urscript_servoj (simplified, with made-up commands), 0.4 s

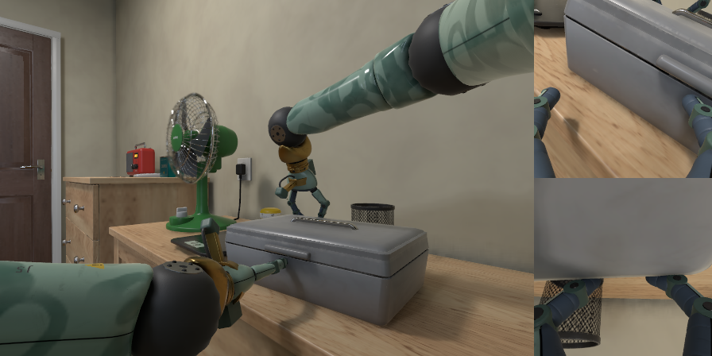R joints -51 122 44 71 85 -75 0, 469 -472 879, 8 -42 -90, 98 18 1, 28, tips 0 -19 95, 0 19 95. L joints 79 -8 -104 83 -21 -40 -154, 406 -283 836, 57 -81 -14, -77 -58 27, 78, tips 0 44 97, 0 -45 97. Torso joints 254. Head -40 0. Camera 108 -61 955, 76 -64 -1, -64 -76 0
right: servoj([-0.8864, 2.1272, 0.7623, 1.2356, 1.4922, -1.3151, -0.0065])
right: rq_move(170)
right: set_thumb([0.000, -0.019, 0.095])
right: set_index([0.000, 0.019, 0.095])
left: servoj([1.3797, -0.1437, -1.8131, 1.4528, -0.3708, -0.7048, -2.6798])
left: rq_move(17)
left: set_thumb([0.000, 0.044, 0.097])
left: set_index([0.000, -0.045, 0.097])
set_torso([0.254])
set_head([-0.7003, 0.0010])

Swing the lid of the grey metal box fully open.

right: servoj([-0.8295, 2.0880, 0.7538, 1.4342, 1.4419, -1.2954, -0.0359])
right: rq_move(149)
right: set_thumb([0.000, -0.025, 0.096])
right: set_index([0.000, 0.022, 0.097])
left: servoj([1.3693, -0.1407, -1.8526, 1.6154, -0.3389, -0.9521, -2.7128])
left: rq_move(0)
left: set_thumb([0.000, 0.052, 0.094])
